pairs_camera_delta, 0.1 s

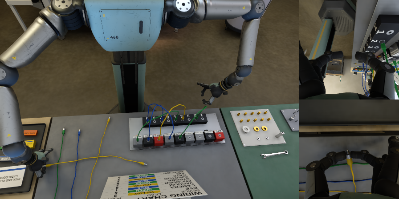R -554 355 967, -5 53 85, -16 -84 51, 6, tips 0 -15 128, 23 89 139, 0 9 129, -23 88 141. L 334 -8 1163, -58 45 68, 1 84 -54, 24, tips 0 22 129, 23 -102 129, 0 -20 130, -23 -103 129. Base. Camera 1049, 5 -56 -83

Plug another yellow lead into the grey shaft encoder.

R: position x=+1 y=-9 z=-13 rotation rx=+0.1 ry=+0.1 rz=+0.0 grip=-6 thumb thumb_x=+0 thumb_y=+15 thumb_z=-10 index index_x=+0 index_y=-7 index_z=+4 middle middle_x=+0 middle_y=-24 middle_z=-18 ring ring_x=+0 ring_y=-5 ring_z=+2 | L: position x=+0 y=+0 z=+0 grip=-1 thumb thumb_x=+0 thumb_y=+0 thumb_z=-1 index index_x=+0 index_y=+0 index_z=+0 middle middle_x=+0 middle_y=+0 middle_z=+0 ring ring_x=+0 ring_y=+0 ring_z=+0 | base forward=+0 left=+0 turn_left=+0.0
